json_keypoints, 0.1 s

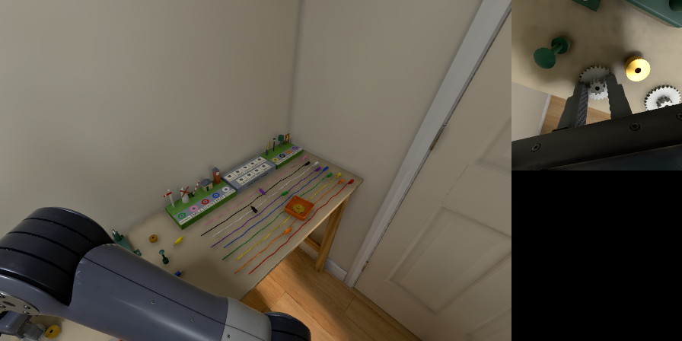R 495 374 798, 0 1 -100, -74 -67 0, 25. Base. Camera 6 98 1428, 59 -52 -62, -66 -75 0
{"arm": {"points": [495.2, 372.8, 917.8, 511.9, 388.8, 797.9, 478.3, 358.4, 797.7]}, "base": [0.0, 0.0, 0.000]}

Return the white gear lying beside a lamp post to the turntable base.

{"arm": {"points": [495.2, 372.8, 918.6, 502.6, 380.5, 798.6, 487.5, 366.8, 798.5]}, "base": [0.0, 0.2, 0.000]}
